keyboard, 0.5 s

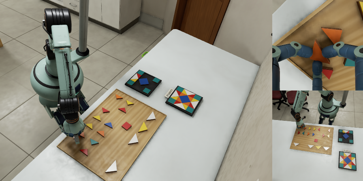R -221 997 620, -1 100 0, 99 1 -15, 19, tips 0 -18 132, 15 8 131, -15 8 132. Base. Camera 1036, 6 72 69, 100 -8 0

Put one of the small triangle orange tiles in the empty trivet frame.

> d76 r5 w106 e9 x15
